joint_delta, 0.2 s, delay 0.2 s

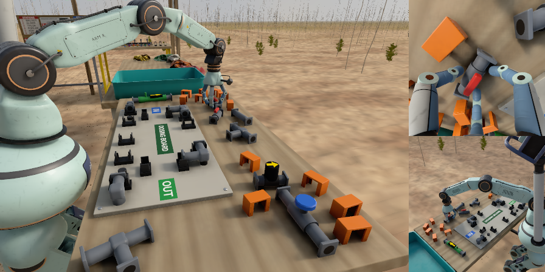R joints -16 58 48 -2 66 -154, 628 191 847, -1 1 -100, -99 16 1, 53, tips 0 -36 146, 30 17 146, -29 17 146. Torso joints 251. Base. Camera 67 -740 1197, 44 79 -43, 87 -49 -1

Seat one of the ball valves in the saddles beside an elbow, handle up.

R500503503500493500504t500498500i502501500m498501500
